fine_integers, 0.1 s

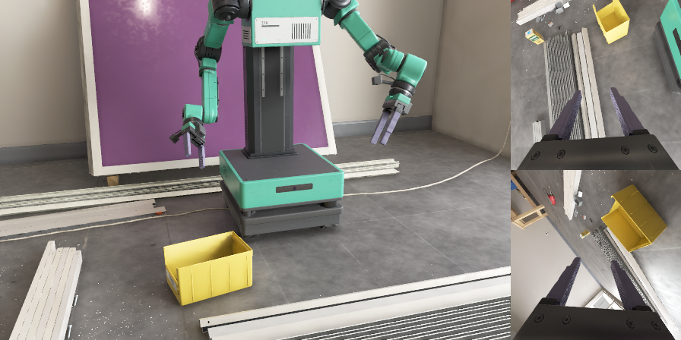R 264 -354 357, 88 -10 -47, -30 65 -70, 59. L 525 149 444, 16 -49 -86, -97 8 -23, 55. Camera 1699 -517 791, -92 23 -31, 25 97 -2
26439,-35425,35750,-8285,19465,-6257,5901,52493,14876,44440,18591,-21496,7257,5500

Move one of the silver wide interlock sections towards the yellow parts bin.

26423,-35515,35698,-3416,20506,-3277,5601,56490,16637,44973,19803,-22196,7458,5100
